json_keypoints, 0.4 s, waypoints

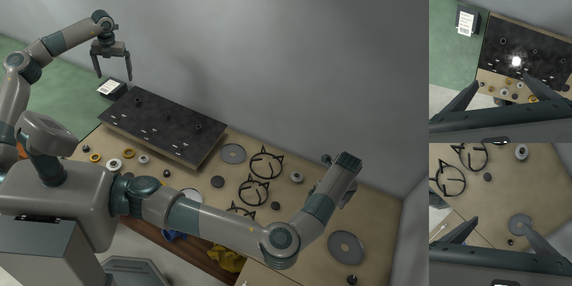R 187 -861 1091, 1 -1 -100, 27 -96 2, 128. L 699 28 1219, 0 0 -100, 0 -100 0, 128. Base. Camera -449 -463 2116, 66 2 -75, 7 -100 4
{"right": {"points": [186.2, -859.5, 1210.9, 166.9, -789.9, 1089.8, 207.3, -932.3, 1092.0]}, "left": {"points": [698.9, 27.8, 1339.4, 698.6, -46.0, 1219.2, 698.6, 102.0, 1219.5]}, "base": [0.0, 0.0, 0.000]}

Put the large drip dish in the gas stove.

{"right": {"points": [178.6, -865.9, 1202.2, 171.7, -792.6, 1082.0, 185.0, -940.0, 1082.4]}, "left": {"points": [699.0, 27.7, 1339.3, 698.7, -46.0, 1219.1, 698.6, 102.0, 1219.6]}, "base": [-0.1, 0.1, 0.000]}
